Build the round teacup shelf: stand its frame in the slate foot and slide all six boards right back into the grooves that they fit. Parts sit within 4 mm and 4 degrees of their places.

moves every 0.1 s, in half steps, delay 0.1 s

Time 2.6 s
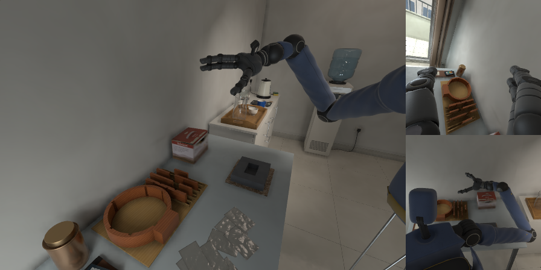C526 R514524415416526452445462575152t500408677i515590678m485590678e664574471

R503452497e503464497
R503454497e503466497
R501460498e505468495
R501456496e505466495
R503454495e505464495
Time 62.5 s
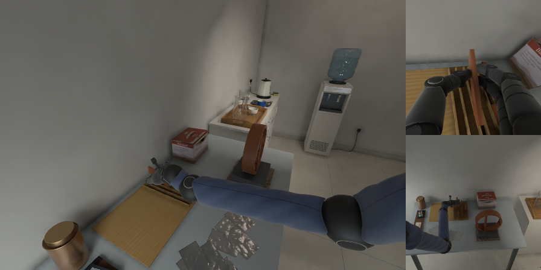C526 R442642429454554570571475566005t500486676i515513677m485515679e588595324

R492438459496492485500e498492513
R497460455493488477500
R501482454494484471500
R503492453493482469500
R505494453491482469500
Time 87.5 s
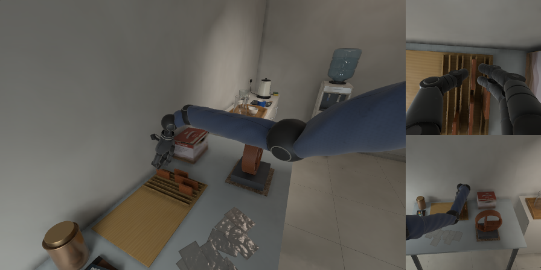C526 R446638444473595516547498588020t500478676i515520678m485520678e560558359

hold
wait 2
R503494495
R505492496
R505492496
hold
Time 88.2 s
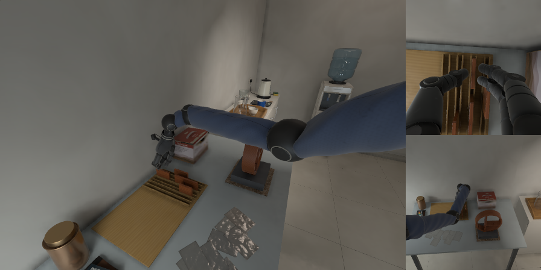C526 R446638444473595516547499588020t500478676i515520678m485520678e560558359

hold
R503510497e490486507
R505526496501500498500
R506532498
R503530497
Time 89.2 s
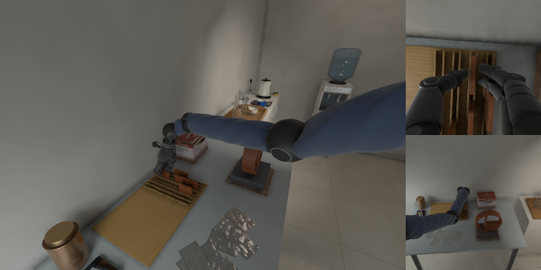C526 R447649444474595516547498588020t500478676i515520678m485520678e559558358

R503496497t500505500i500496500m500495500
hold
Rm500495500
Rt500505500i500496500m500494500
Rt500505500i500496500m500495500
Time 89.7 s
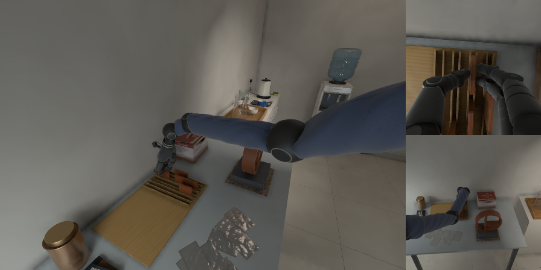C526 R447649444474595516547498588011t500483676i515517678m485516678e560558358

Rm500494499
Rt500501499i500501500m500498499
Rt500507497i500496498m500493497
Rt500514494i500491496m500489495
Rt500518492i500487495m500486494
Rm500486494
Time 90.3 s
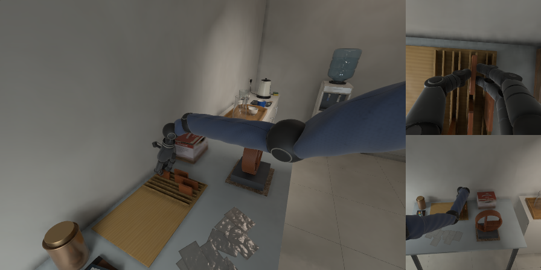C526 R447649444474595516547498588006t500486676i515514677m485513678e560558358

Ri500487495
R501480498m500485494
R501454498
R501428498
R503414495
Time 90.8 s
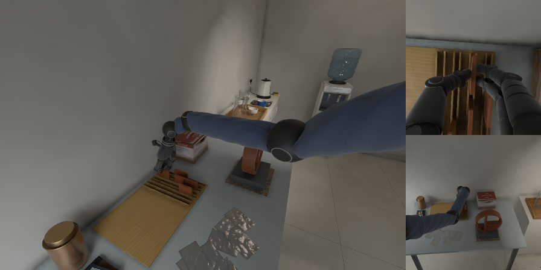C526 R447646445474595517547497588005t500486676i515514677m485513678e560558359

R510416493501494504500
R526428488505482509500e542504515
R538444487508474514500
R546456487509470516500
R549464484509468516500
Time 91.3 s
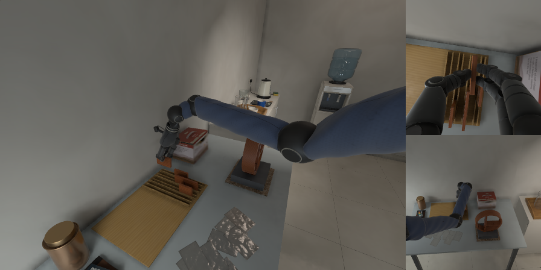C526 R450627443468593518540496592005t500486676i515514677m485513678e571561361

R549466482511468516500
R550468479513468517500
R552468479513466517500
R556468478513466515500
R560468477515468515500
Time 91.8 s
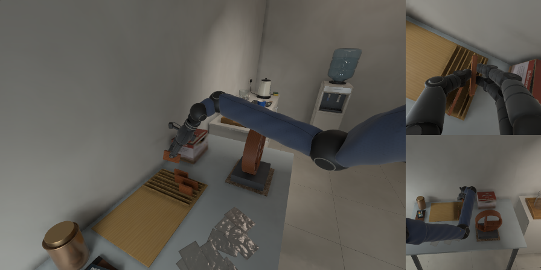C526 R462618439450585517513488598005t500486676i515514677m485513678e597568362

R563468474515470515500
R565470471516468514500
R566470471518468513500
R570472468518470513500
R575474464518470513500
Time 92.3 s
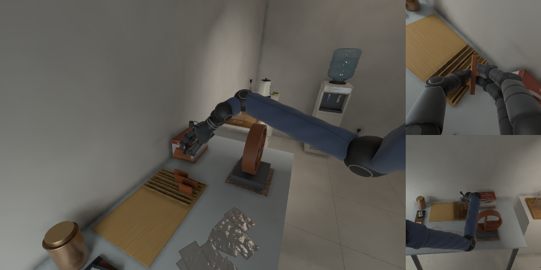C526 R480609431435575512484471594005t500486676i515514677m485513678e622572358

R578476461520470513500
R583476462520470513500
R588478458522472512500
R591478455523472514500
R596480452523474514500e587514440
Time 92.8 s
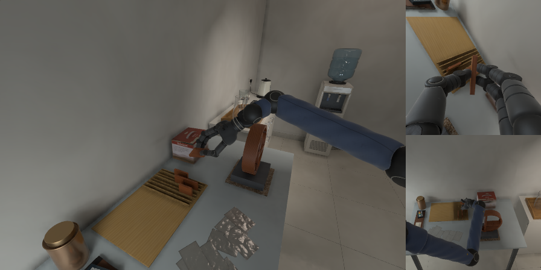C526 R501602421425566507465451580004t500486676i515514677m485513678e648575349

R601482452524476512500e585512434
R601486454524478512500
R602490456522480512500
R604492458520482513500
R605494460520484513500
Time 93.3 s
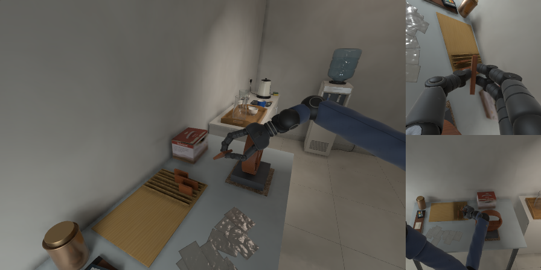C526 R527598409417556504456431558004t500486676i515514677m485513678e672578330

R605496461520486513500
R607500467518488513500
R606504472516490514500
R607510480516492512500e554494426
R607516490516496512500
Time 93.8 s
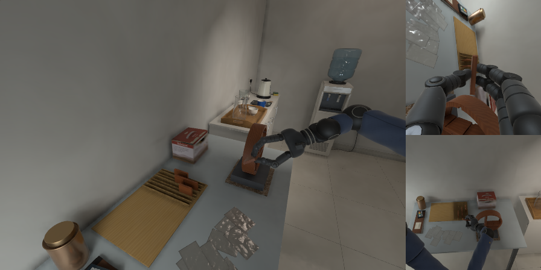C526 R555598400411545503459417539004t500486676i515514677m485513678e693576308

R604520508514498513500
R597526526514500513500
R577534551516502514500
R550540573521506515500
R520536584521506515500
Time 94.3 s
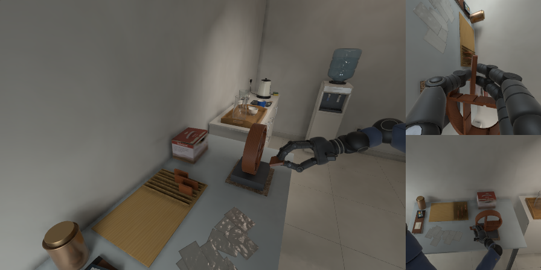C526 R582604405406534508469408526004t500486676i515514677m485513678e702574295

R492530579518506513500
R474520562515506510500
R465508537
R470498517e471512523
R483496505
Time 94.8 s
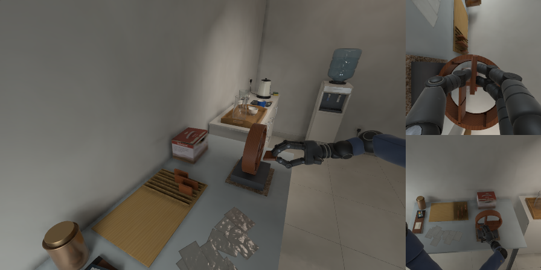C526 R581611424404521516481403513004t500486676i515514677m485513678e694577303

R493498498
hold
hold
hold
hold
hold
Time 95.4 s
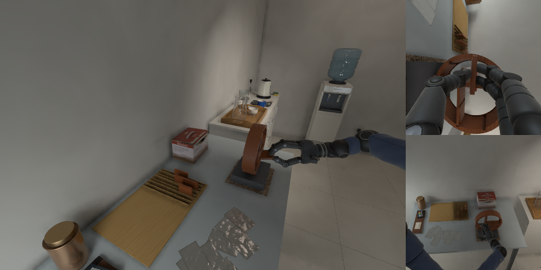C526 R579611425404522516480403513004t500486676i515514677m485513678e692578304

R496498499
R494500500
hold
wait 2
R487500499504500499500
R478504504507500496500
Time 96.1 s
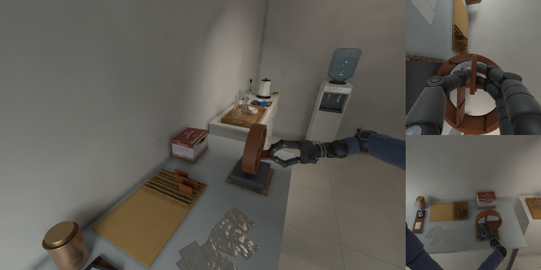C526 R578611425404522516480403513004t500486676i515514677m485513678e692579304

R477502507
R485498504
R492496500502502499500
R496492499
R495492497
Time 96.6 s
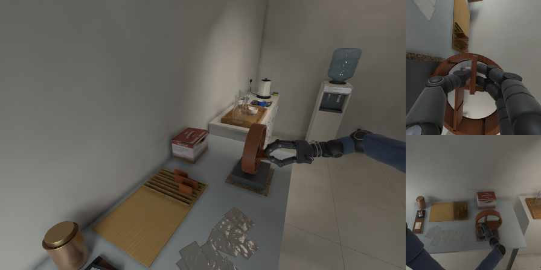C526 R574612427404523518479403510004t500486676i515514677m485513678e690579305

R496494499501500502500
R498502499505500511500
R498510499512500521500
R495516497517500529500
R494516500515500529500
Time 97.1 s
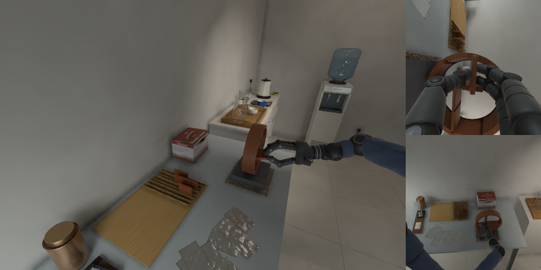C526 R574612427403514518486401505004t500487676i515514677m485513678e688582304

R492514502510502522500
R492510502508502514500
R494504500504500507500
hold
hold
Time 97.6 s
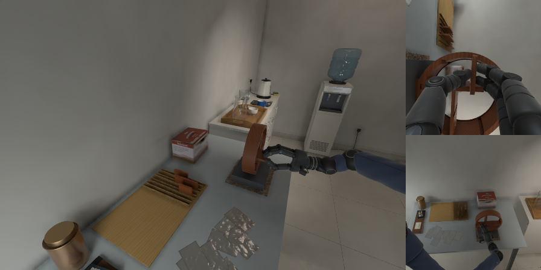C526 R573615427402495519505400496004t500486676i515514677m485513678e681586304

R498498499500500500500
hold
hold
R483498505
R468498513500498500500
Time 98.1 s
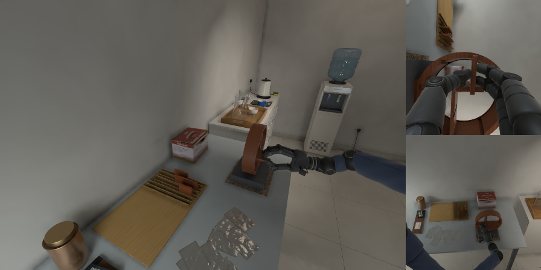C526 R572615428402494519505400496004t500486676i515514677m485513678e681586304

R462498519
R466498518500498500500
R472498512
R481498507
R490498501499500498500
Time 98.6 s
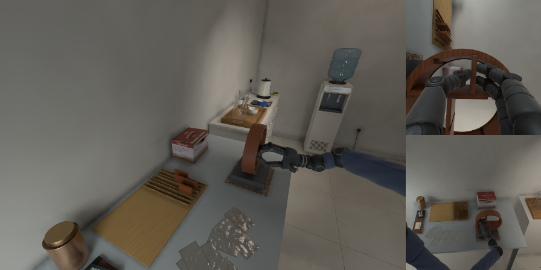C526 R564615432402494518506400496004t500487676i515514677m485513678e676586311

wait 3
Rt500508497i500493498m500493498
Rt500499500i500499500m500499500
Rt500498500i500501500m500501500
Rt500497500i500503500m500502500
Rt500497499i500504499m500503499
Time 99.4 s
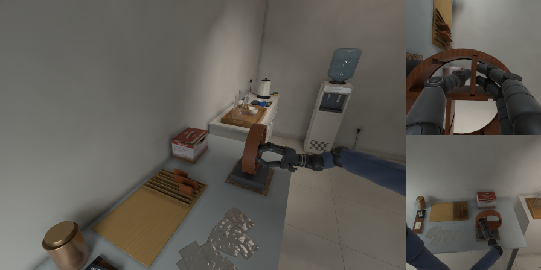C526 R563615432402494518505400496008t500484676i515516678m485515679e675586311

Rt500495500i500505500m500506499
Rm500506499
Rt500497501i500502501m500504500
R512496492t500498500m500501500
R538496479
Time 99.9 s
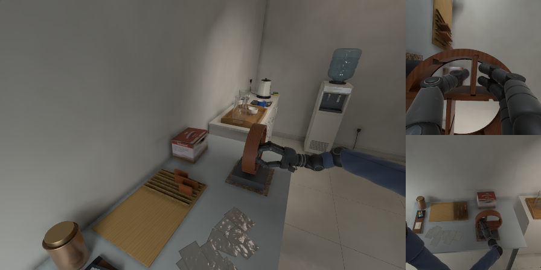C526 R563615432402495517505400496019t500479677i515521678m485521678e675586311

R558494465497500497500t500499500
R570490453493498491500e550486463
R565482450487496485500
R551476452481496478500
R531466456478496473500
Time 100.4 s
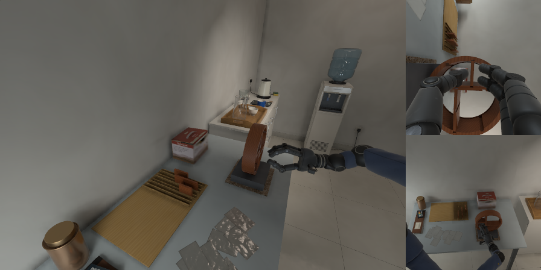C526 R579613422402505517496400503020t500478677i515520678m485520678e687583301

R516460460479496469500
R500452465484496465500
R482446468486496465500
R462440476488496464500
R439436484491500463500
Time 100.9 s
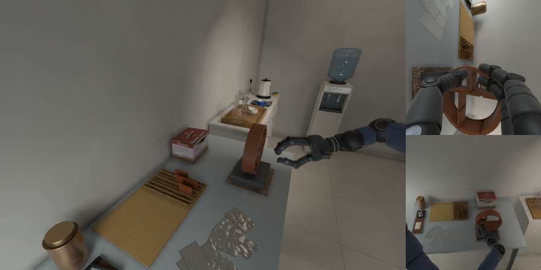C526 R581604413407534512469407519020t500478677i515520678m485520678e701573299

R417436493494504466500
R402442501498506470500e472472598
R395450509499510473500
R392462514498514480500
R390472517500518485500
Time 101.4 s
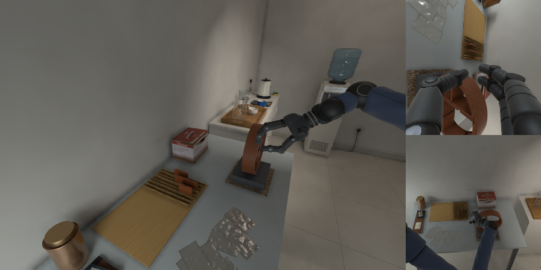C526 R557589412423562515443423527020t500478677i515520678m485520678e698564321

R389480519499522488500
R390488521498524492500
R391496525496526495500
R393506525496530499500
R393514525494534502500
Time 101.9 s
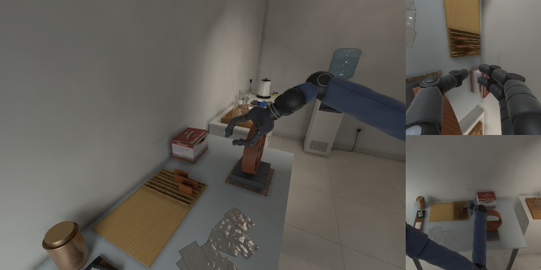C526 R531586419432568527443428540020t500478677i515520678m485520678e678563343

R400524522491536507500
R408528520490536509500
R418532517491534511500
R427534513489534513500
R436538510490534515500
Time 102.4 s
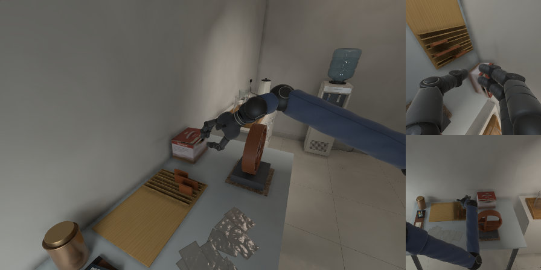C526 R502594427440568543466430563020t500478677i515520678m485520678e654572349

R442540508490534515500
R448540507488534518500e446546464
R451542504489532520500
R457544502489532520500
R461544501489532520500
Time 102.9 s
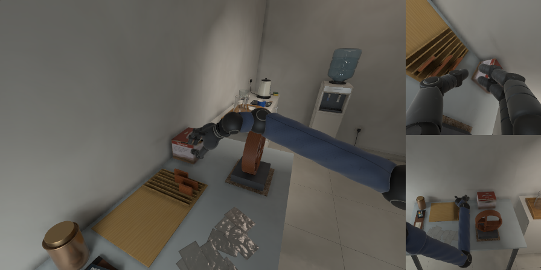C526 R488603430445565552495435576020t500478677i515520678m485520678e637584341

R466544499490530522500
R468544499492530523500
R472544498492530523500e470522469
R476546496490530524500e468522468
R477544494490530524500
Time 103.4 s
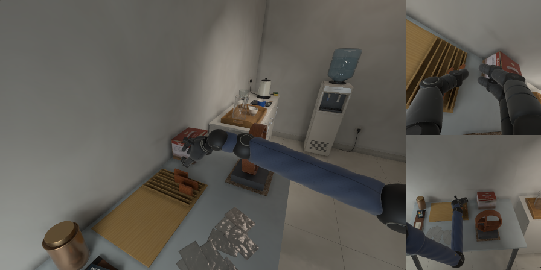C526 R478616431449561561532448579020t500478677i515520678m485520678e627592331

R481546491492528523500
R483544490493528525500
R483544492491530526500
R485548492492528523500e455522459
R487556491493524521500e458518464
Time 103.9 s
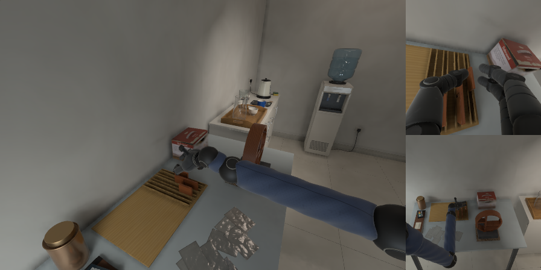C526 R472628431453556568562467571020t500478677i515520678m485520678e617599320

R492558494496516514500
R496550495500508506500
R503534495
R503514495
hold
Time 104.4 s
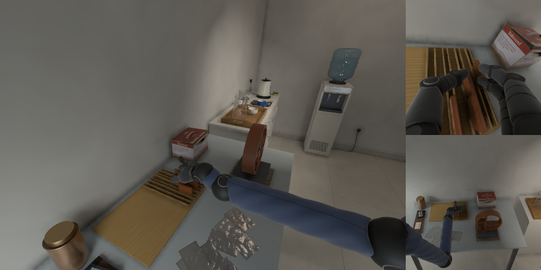C526 R471641430455554571571474565020t500478677i515520678m485520678e611603313

R501496498
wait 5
R504494499
R506494498
hold
hold
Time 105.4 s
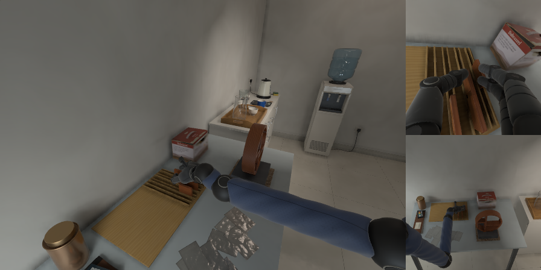C526 R471641430455554571571474565020t500478677i515520678m485520678e611603313

hold
R499512498
R499526498498500501500
R499530496
R501528498e493498504
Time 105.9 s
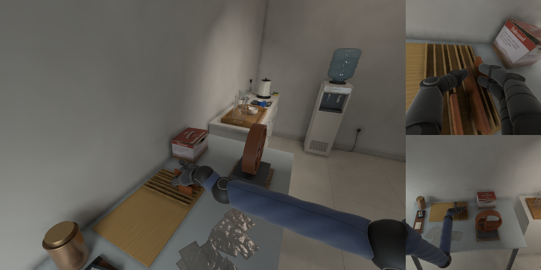C526 R471644430455555571571475565020t500478677i515520678m485520678e610603312

R501524498
R502520499
R501510498
hold
hold
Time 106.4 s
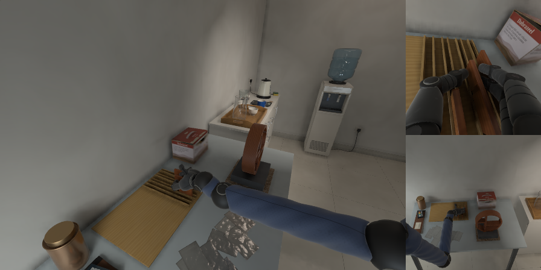C526 R471651430455555571571475565020t500478677i515520678m485520678e609603312

Rt500505500i500494500m500495500
hold
Rt500505500i500494500m500495500
Rt500505500i500494499m500495500
Rt500500499i500497499m500495500
Rt500501499m500499499
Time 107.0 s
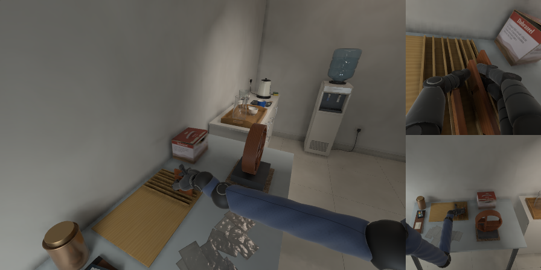C526 R471651430455555570571475565009t500483677i515514679m485515678e609603312

Rt500507497i500495498m500496498
Rt500513496i500492497m500493497
Rt500516494i500489496m500490496
hold
Rt500513494i500488495m500489495
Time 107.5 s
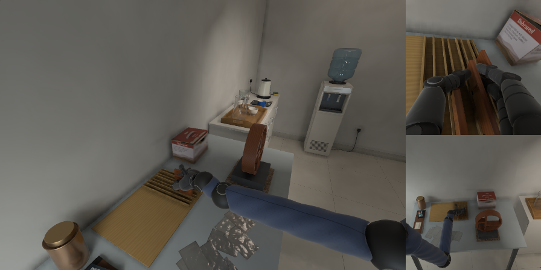C526 R471651430455555570571475565006t500485676i515513678m485514678e609603312

hold
R501482496
R497458488m500489496
R492436479
R488422474t500512495i500491496m500487495e500498506
R485422471501498496500e498494515
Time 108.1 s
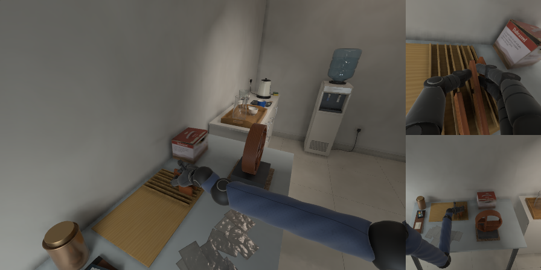C526 R470642427455555570571475566005t500486675i515512677m485514678e610603311

R481430470499494488500e492490523
R478450467498490480500
R478474467496486472500
R480490468495484468500
R480494468495482468500
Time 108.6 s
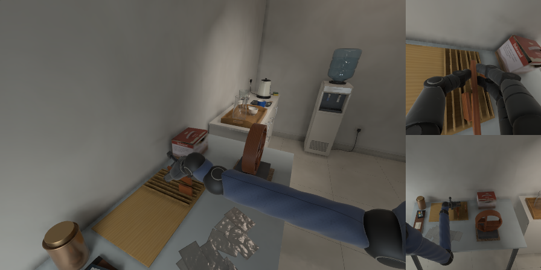C526 R464630419459563566560465572005t500486675i515512677m485514678e609601318

R480494468495482468500
R480492468495484468500
R480492466494482466500
R479492469494482466500
R479494469494484466500
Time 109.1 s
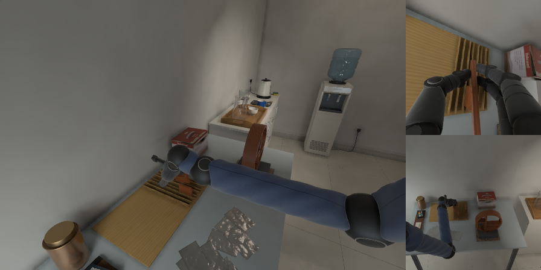C526 R459629410470576558535453581005t500486675i515512677m485514678e601596326

R480492468495484468500
R480492468495482468500
R480494466494482466500
R478492467495484468500
R478494467495484468500
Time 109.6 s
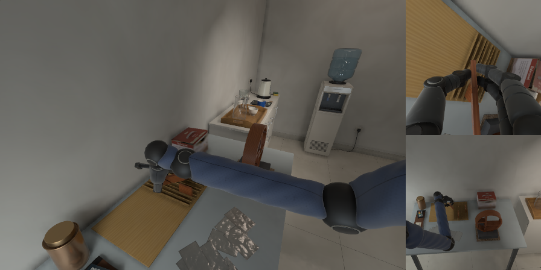C526 R454629402487585551507449586005t500486675i515512677m485514678e589591331

R480494468494484466500
R480494466494484466500
R480498466493484469500
R482502466493484469500
R483504463495484468500
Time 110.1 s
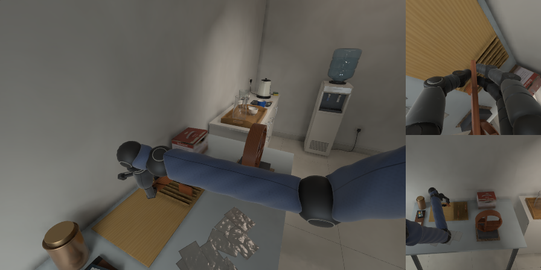C526 R448630394505588547479455587005t500486675i515512677m485514678e573587332

R485508461495484468500
R488516460493484469500
R492522457491484467500
R496532455491484467500
R499542452491486469500
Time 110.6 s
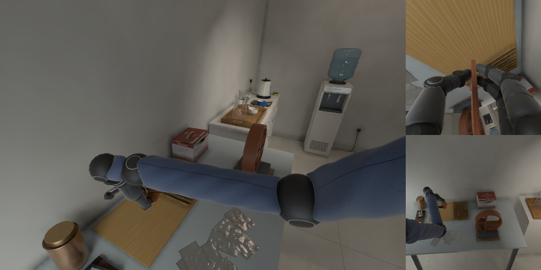C526 R445634384523587544456469584005t500486675i515512677m485514678e558583329

R501550452492486471500
R504546455492488473500
R505540461493490477500
R504528470494492485500
R503516482495496491500
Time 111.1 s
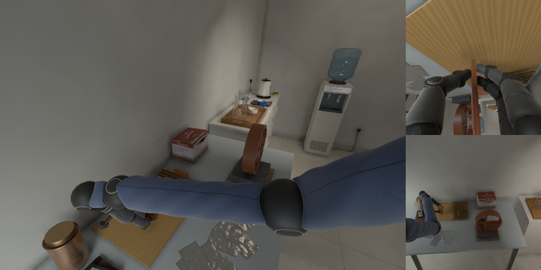C526 R446648373541581542440489579005t500486675i515512677m485514678e547581322

R502506491
R501498496
hold
hold
hold
R499502498502504499500i500491497m500488494
